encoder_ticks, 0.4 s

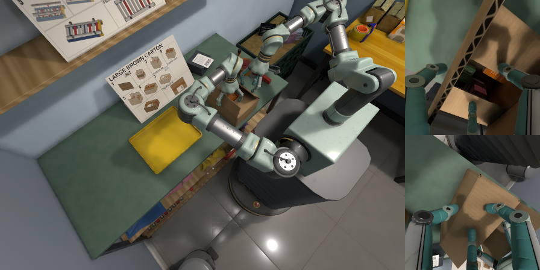R joints 113 39 -107 124 -91 69 150, 400 -80 972, 0 35 -94, 0 94 35, 58, tips 0 -38 147, 32 17 146, -32 17 146. L joints 102 20 -98 106 -111 100 25, 445 37 935, 0 0 -100, 87 -49 0, 105, tips 0 61 147, 52 -30 146, -53 -31 146. Torso joints 308. Base. Camera 77 506 1782, 32 -24 -91, -68 -73 -5
3334,2497,830,3454,1009,2831,3753,58,0,-38,147,32,17,146,-32,17,146,3207,2272,933,3257,780,3184,2331,105,0,61,147,52,-30,146,-53,-31,146,308,0,0,2048

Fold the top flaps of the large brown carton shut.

3276,2499,829,3466,969,2764,3793,64,0,-38,146,33,21,147,-34,23,147,3241,2279,945,3254,807,3209,2309,105,0,60,147,52,-29,147,-53,-30,147,308,0,0,2048
